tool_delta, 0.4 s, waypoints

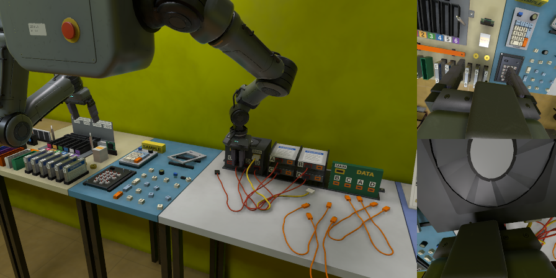R 126 543 1127, 3 100 8, 92 0 -40, 20. L -490 371 1171, 10 97 23, 91 0 -40, 94. Base. Camera 593, 0 36 93, 100 -1 0

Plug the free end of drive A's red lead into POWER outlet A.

R495500500500501500480 L506500500500501500500 B501500501
